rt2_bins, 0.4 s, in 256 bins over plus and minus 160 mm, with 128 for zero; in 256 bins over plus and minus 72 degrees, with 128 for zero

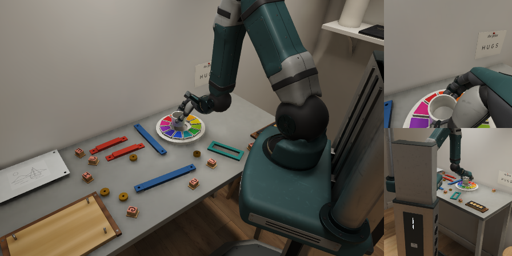R 471 -217 79, 62 19 -76, 29 -96 0, 47, tips 15 15 124, 22 77 126, 4 78 125. Base. Camera 105 580 672, 29 -75 -60, -92 -38 3

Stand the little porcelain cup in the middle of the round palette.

0 126 121 124 128 128 126 167 129 129 128 128 128 128 128 128 128 128 128 128
